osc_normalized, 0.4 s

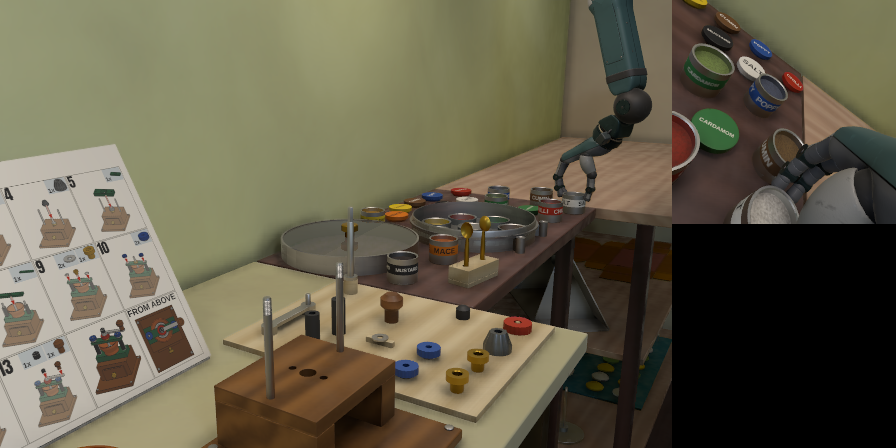R 386 -146 906, 0 0 -100, 90 -44 0, 50, tips 15 14 125, 24 79 125, 6 79 125. Base. Camera 160 1484 1250, 45 -86 -26, -89 -46 -1

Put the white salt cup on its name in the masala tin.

[0.002, 0.002, 0.003, 0.000, 0.000, 0.000, 0.32, 0.003, 0.044, -0.006, -0.002, -0.022, -0.006, 0.000, -0.023, -0.008, 0.000, 0.000, 0.000]
